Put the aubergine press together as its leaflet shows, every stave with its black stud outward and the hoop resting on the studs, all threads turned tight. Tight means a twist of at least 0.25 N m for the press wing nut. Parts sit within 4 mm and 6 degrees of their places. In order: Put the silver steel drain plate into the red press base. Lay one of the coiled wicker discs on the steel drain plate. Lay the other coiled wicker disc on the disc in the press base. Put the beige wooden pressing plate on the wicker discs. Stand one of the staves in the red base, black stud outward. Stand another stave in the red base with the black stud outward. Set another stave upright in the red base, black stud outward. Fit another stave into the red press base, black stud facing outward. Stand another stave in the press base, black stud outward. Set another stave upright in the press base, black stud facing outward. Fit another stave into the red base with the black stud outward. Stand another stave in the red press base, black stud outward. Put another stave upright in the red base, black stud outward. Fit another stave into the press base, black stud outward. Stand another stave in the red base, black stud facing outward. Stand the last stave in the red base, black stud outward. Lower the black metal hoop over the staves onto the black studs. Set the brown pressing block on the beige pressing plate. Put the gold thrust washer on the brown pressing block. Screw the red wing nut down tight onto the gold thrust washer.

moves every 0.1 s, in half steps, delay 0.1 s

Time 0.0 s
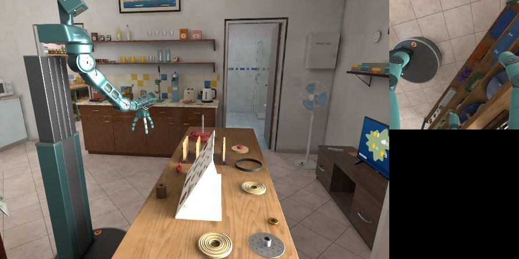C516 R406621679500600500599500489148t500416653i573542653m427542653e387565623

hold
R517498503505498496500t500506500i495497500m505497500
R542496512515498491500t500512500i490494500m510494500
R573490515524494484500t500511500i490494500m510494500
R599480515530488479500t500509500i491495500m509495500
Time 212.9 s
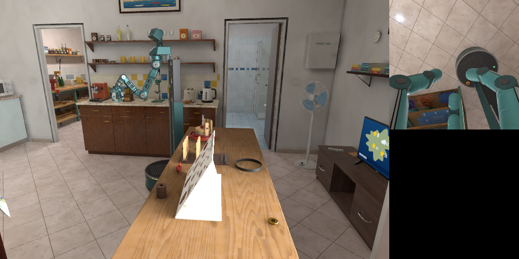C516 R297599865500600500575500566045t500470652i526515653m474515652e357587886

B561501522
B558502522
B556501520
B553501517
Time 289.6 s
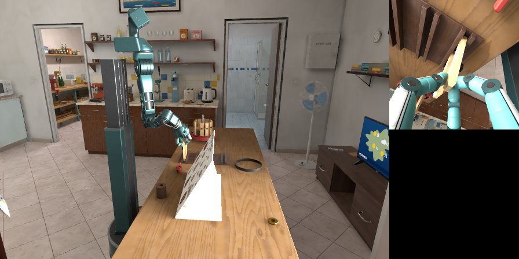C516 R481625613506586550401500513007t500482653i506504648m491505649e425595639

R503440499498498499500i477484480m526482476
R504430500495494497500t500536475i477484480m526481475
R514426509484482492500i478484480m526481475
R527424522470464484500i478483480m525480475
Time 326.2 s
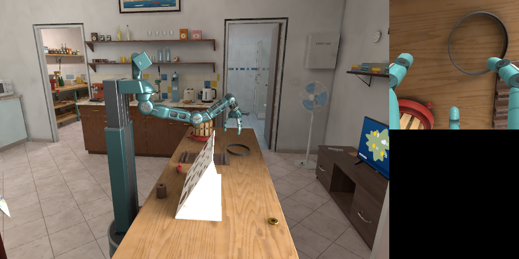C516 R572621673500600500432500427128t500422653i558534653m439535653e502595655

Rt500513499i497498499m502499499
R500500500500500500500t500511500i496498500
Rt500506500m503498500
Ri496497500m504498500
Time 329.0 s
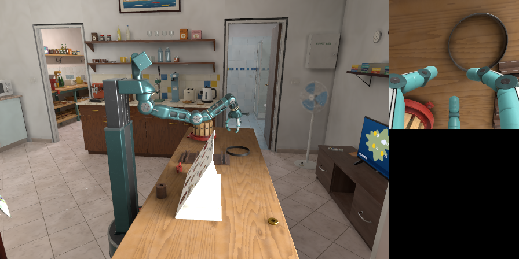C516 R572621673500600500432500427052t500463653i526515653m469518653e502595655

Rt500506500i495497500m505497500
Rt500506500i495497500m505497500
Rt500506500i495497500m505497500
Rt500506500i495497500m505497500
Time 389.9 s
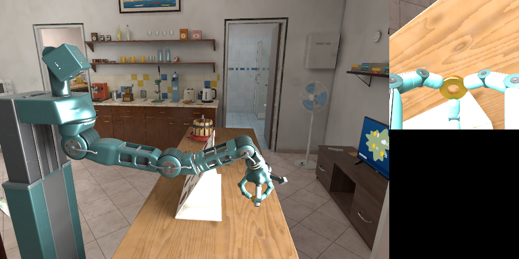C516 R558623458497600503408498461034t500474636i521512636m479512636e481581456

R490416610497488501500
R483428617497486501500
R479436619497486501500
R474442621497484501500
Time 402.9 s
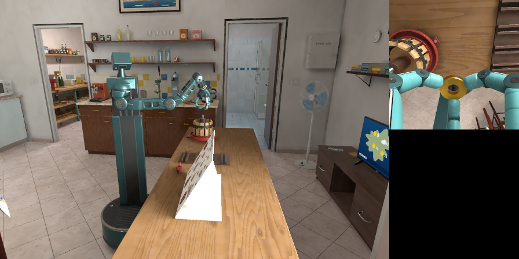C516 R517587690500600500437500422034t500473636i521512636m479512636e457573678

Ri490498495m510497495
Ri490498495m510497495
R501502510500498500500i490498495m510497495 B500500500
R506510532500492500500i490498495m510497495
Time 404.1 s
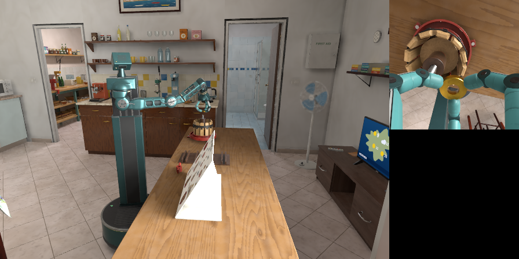C516 R518600728500600499465499406034t500473636i521512636m479512636e455573697

R490528550502488501500i490498495m510497495
R494512525503494499500i490498495m510497495
Ri490498495m510497495
Ri490498495m510497495
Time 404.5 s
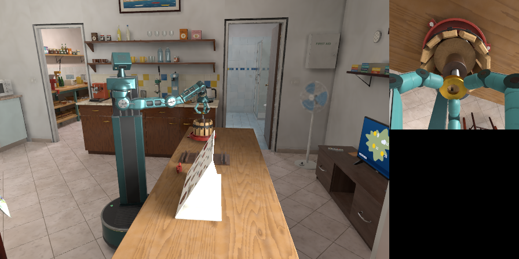C516 R517605737500600500472500404034t500473636i521512636m479512636e453574704

R499500497i490498495m510497495
R499506497499500502500i490498495m510497495
R499516497501500506500i490498495m510497495
R498526496501500506500i490498495m510497495
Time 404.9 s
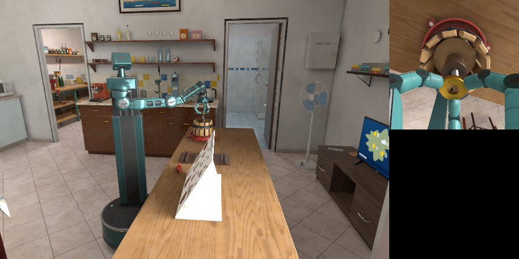C516 R516607737498600500473500404034t500473636i521512636m479512636e454574703

R499532497i490498495m510497495
R498534499i490498495m510497495
R499534502502500501500i490498496m510497495
R499528502i490498496m510497495
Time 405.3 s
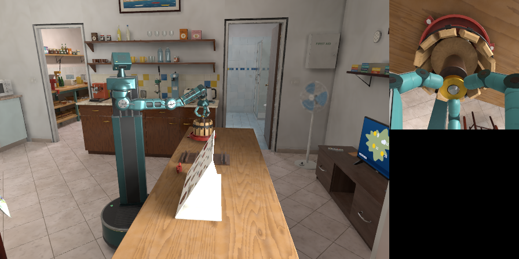C516 R516613736497600501472500404034t500473636i521512635m479512636e453578703

R497516501i490498496m510497495
Ri490498495m510497495
Ri490498495m510497495
Ri490498495m510497495
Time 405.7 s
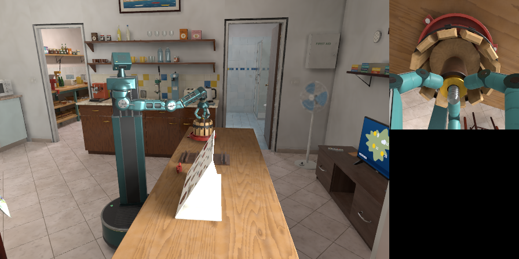C516 R516616736497600501472500404034t500473636i521512636m479512636e453581703

Rt500502499i494499497m506498497
R499496502t500501500i499500500m501500500
Rt500499500i501500500m499500500
Rt500498500m499501500
Rt500497500i501501500m498501500
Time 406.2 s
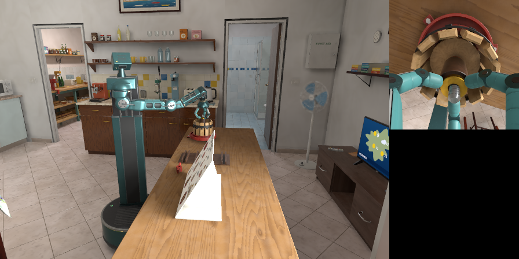C516 R516616737497600501472500404037t500473636i523513636m478513636e453581703

Rt500497500i502501500m498501500
Rt500494503i507504503m493504503
Rt500495504i507504504m493504504
hold
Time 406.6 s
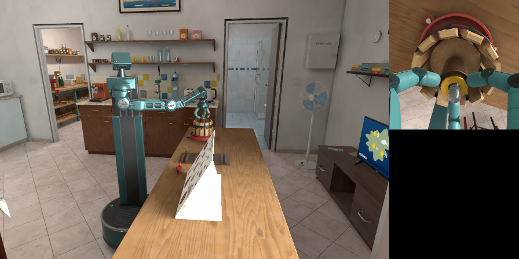C516 R516616737497600501473500404046t500467637i527516638m474515638e453581703

hold
R499474497t500497504i503502505m496502505
R500448496t500497504
R501434484499504502500i502501503
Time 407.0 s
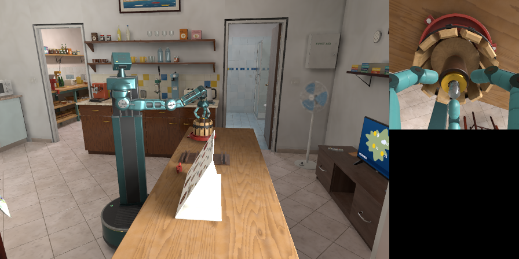C516 R516612736497600501473500404057t500464642i532519643m468518642e453579703

R501438465498508503500
R502458430497514505500
R503482398496520507500
R502506373496526507500t500499501
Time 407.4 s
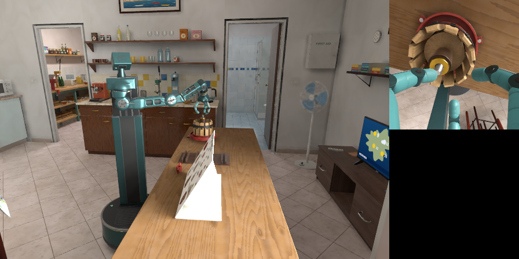C516 R516601726494600500465498406060t500462644i533519644m467519645e455570699

R498520364496530507500
R494530364496530507500
R490534366495530504500
R484538367494530501500
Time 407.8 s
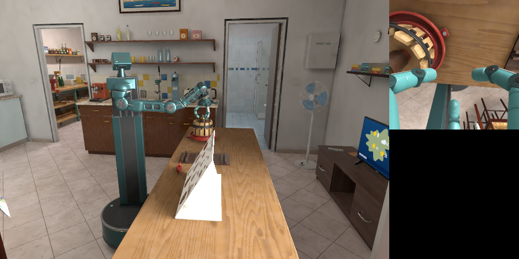C516 R515607694490599499444493417060t500461645i533519644m467519645e456584680

R480540367494530501500
R477540367496530500500
R473540370495530497500
R469540369495530497500
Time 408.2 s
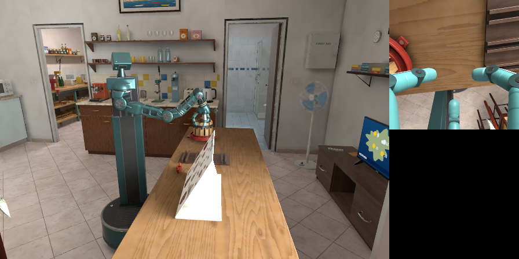C516 R511615665490600498427492432060t500461645i533519644m467519645e452596665

R465540372494532494500
R462542372494532494500
R461542374493532493500
R458540375494532491500
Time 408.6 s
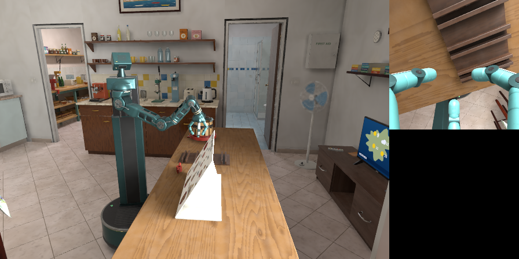C516 R503624638494600496413493452060t500461645i533519644m467519645e443607651

R453540376494532491500
R450542376492532490500
R447542377491532487500
R446540379491532487500
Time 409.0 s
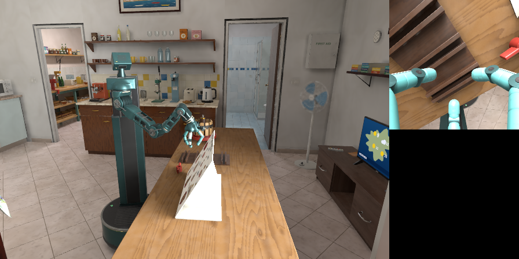C516 R493633611501600492403499474060t500461645i533519644m467519645e432616640

R445540380491532487500
R445540388490532489500
R447536396490530489500
R456528416492524490500
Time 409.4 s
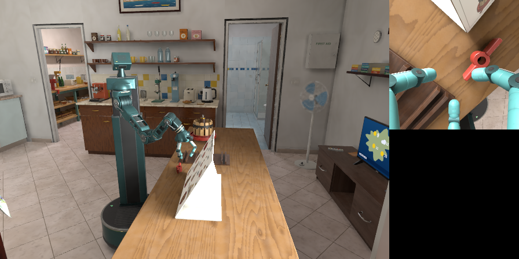C516 R481641587507599485400506497060t500461645i533519644m467519645e421623633

R467522436494518491500
R484512466
R495504490
R500498500497500501500
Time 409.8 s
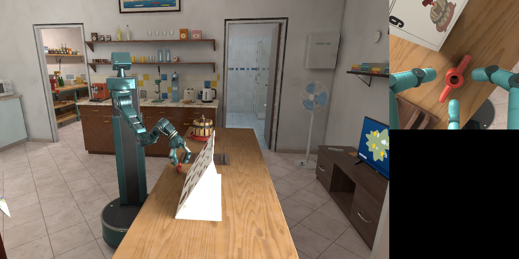C516 R477644578509598482401510505060t500461645i533519644m467519645e416625631

hold
hold
R500520500t500502497i498499496m502499496
R500540500t500506492i496497493m504498493
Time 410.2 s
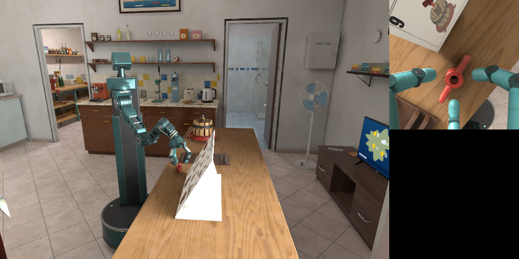C516 R477645578509598481401510505059t500462644i533519644m467519644e416626631

R500550500t500505493i496497493m504498493
R500544500i496497496m504498496
R500526500t500501499i496498498m504497498
Rt500501499i496498499m504497499
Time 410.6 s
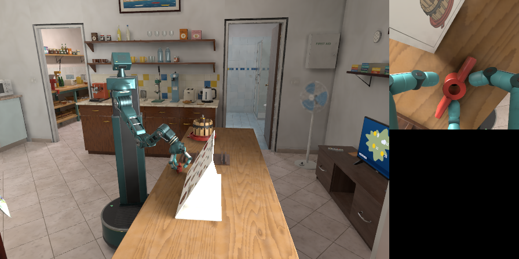C516 R477654578509598481401510505049t500467637i528516637m472516637e414629633

R500500500t500502499i496498499
Rt500503500i496497500m505497500
Rt500504500i496498500
Ri496498500m504497500
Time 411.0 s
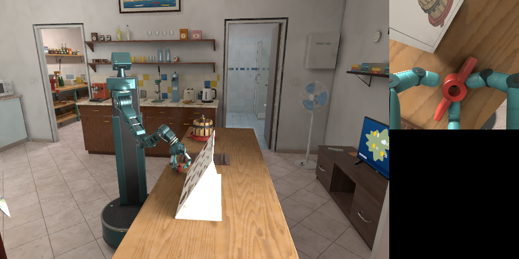C516 R477654578509598481401510505038t500470637i523513636m478513637e414629633

Rt500505500i496498500m505497500
Rt500505500i496498500
Rt500505500i501500500m505497500
Rt500500499i499499499m501499499
